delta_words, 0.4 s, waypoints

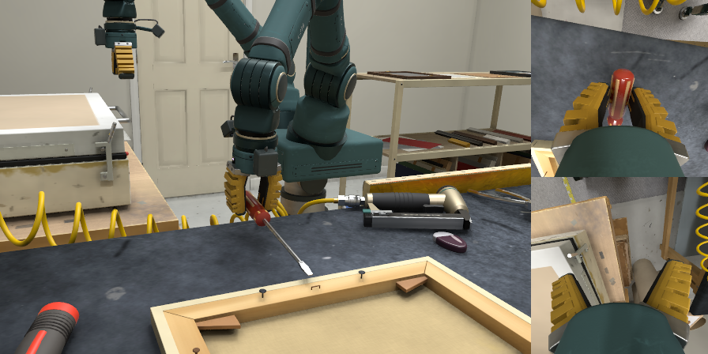R -328 96 1152, 0 100 0, 38 0 -92, 87. L -17 262 755, -4 99 11, 93 0 38, 27. Camera 323, 1 28 96, 100 -2 0

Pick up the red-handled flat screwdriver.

R right 0 L right 1 down 7 near 4 tipnear 1 tipleft 1 close 8
